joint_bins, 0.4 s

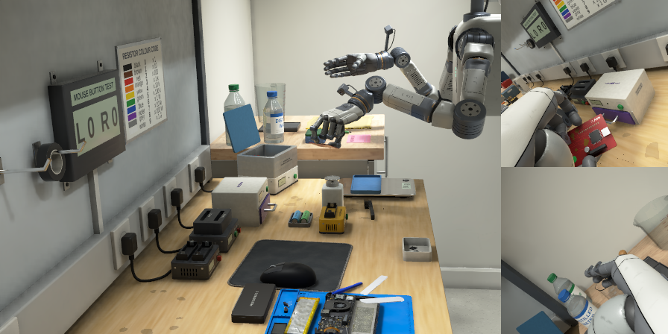R joints 8 26 -9 142 16 -58 102, 462 -92 326, 56 81 -15, 82 -57 1, 96, tips 15 -12 123, 21 106 124, 4 106 125, -13 107 122, -28 104 102. L joints 7 52 -4 114 3 -79 70, 479 419 162, 34 19 -92, -59 -72 -37, 25, tips 17 -19 107, 17 -74 107, 6 -45 62, -10 -43 56, -22 -42 51. Torso joints 574. Camera 310 2195 563, 20 -95 -24, -98 -19 -5

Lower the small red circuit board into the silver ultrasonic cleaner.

128 128 128 128 128 128 128 255 128 128 128 128 128 128 128 128 128 128 128 128 128 128 128 212 88 82 80 139 107 95 27 128 128 128 128 128 128 128 128 128 128 128 128 128 128 128 128
